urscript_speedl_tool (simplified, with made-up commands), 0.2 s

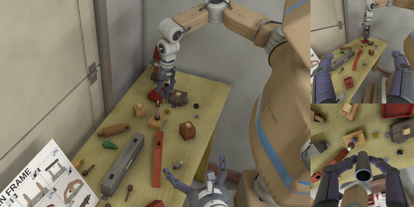R 68 867 1088, 0 100 0, 70 0 72, 18, tips 0 -17 145, 0 18 146. L 118 646 516, -16 22 96, 97 -12 19, 126, tips 0 75 146, 0 -74 147. Base. Camera 1035, 2 65 76, 100 -3 0

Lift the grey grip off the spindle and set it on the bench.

right: speedl(in_tool([-0.066, 0.199, 0.045, 0.00, 0.01, 0.24]), a=5)
right: rq_move(248)
right: set_thumb([0.000, 0.000, 0.000])
right: set_index([0.000, 0.000, 0.000])
left: speedl(in_tool([0.001, 0.003, 0.002, 0.00, 0.00, 0.00]), a=5)
left: rq_move(0)
left: set_thumb([0.000, 0.000, 0.000])
left: set_index([0.000, 0.000, 0.000])
set_base([0.000, 0.000, 0.00])
